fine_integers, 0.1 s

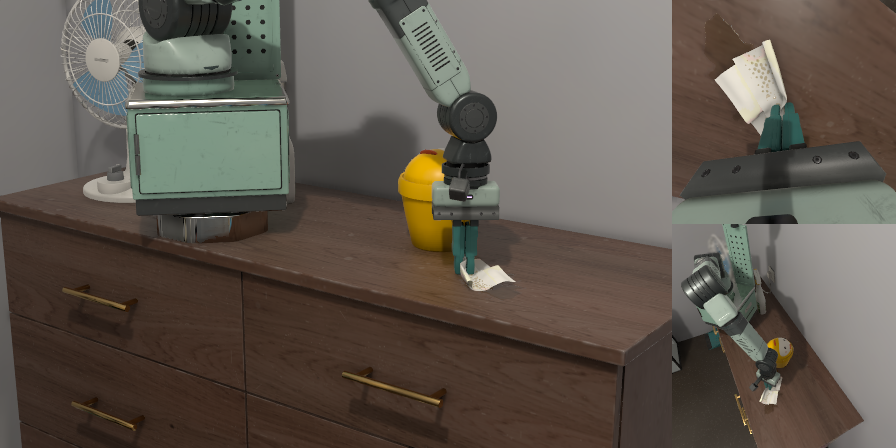R 313 368 15, 4 0 -100, -14 -99 0, 6. Camera 1851 3 511, -96 11 -27, 12 99 -1
31319,36848,1492,31319,-2282,638,566

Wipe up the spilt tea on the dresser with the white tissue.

31171,36898,1455,31314,-2277,608,161
